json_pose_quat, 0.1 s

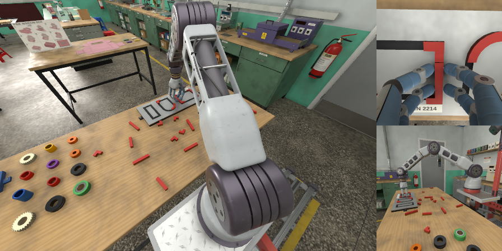R 924 -240 33, -1 1 -100, -6 100 1, 14, tips 18 -15 147, 18 15 147, -18 14 146, -18 -16 146. Base. Head -36 47. Camera 270 143 574, 55 -40 -74, -59 -81 0
{"arm": {"position": [0.924, -0.240, 0.033], "rotation": [0.004, 0.028, -1.000, -0.003], "gripper": 0.014, "thumb": [0.018, -0.015, 0.147], "index": [0.018, 0.015, 0.147], "middle": [-0.018, 0.014, 0.146], "ring": [-0.018, -0.016, 0.146]}, "base": [0.000, 0.000, 0.000], "head": [-0.629, 0.826]}

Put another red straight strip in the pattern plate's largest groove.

{"arm": {"position": [0.924, -0.240, 0.040], "gripper": 0.035, "thumb": [0.018, -0.026, 0.147], "index": [0.018, 0.027, 0.147], "middle": [-0.018, 0.025, 0.147], "ring": [-0.018, -0.027, 0.147]}, "head": [-0.627, 0.826]}
